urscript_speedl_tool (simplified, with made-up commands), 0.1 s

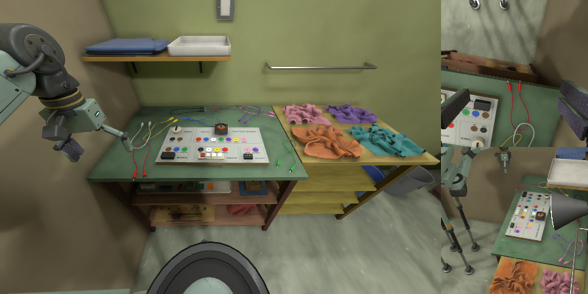R -321 295 286, 0 100 0, -98 0 -18, 120. Base. Camera 512, 0 69 73, 100 0 0

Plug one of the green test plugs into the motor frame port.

speedl(in_tool([0.000, 0.000, 0.000, 0.00, 0.00, 0.00]), a=5)
rq_move(85)
set_base([0.000, 0.000, 0.00])
